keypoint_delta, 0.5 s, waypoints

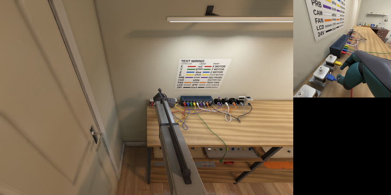R 202 775 858, 0 84 54, 100 0 1, 0, tips 14 35 121, 15 68 123, 7 33 71, -8 29 65, -17 31 57. Base. Camera 1704, 0 64 77, 100 0 0

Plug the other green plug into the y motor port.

R636494383473508481486508492t501494501i500500500m499503515r499503511l500501510 B500500500
